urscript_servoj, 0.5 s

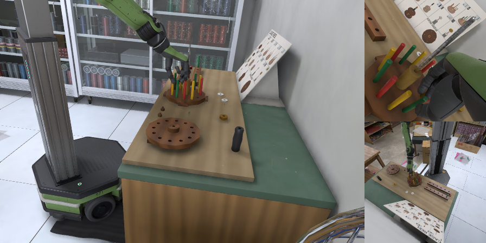R joints -38 49 92 -22 57, 283 -477 848, 4 -11 -99, 96 -28 6, 17, tips 15 31 124, 24 63 126, 7 63 125, -10 40 66. Torso joints 872. Base. Camera -275 -1229 1169, 55 69 -48, 80 -59 7
servoj([-0.6681, 0.8607, 1.6070, -0.3758, 0.9969])
rq_move(211)
set_thumb([0.015, 0.031, 0.124])
set_index([0.024, 0.063, 0.126])
set_middle([0.007, 0.063, 0.125])
set_ring([-0.010, 0.040, 0.066])
set_torso([0.872])
set_base([0.000, 0.000, 0.0000])

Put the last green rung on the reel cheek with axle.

servoj([-0.7608, 0.9647, 1.8588, -0.5746, 1.1275])
set_base([0.000, 0.000, 0.0001])
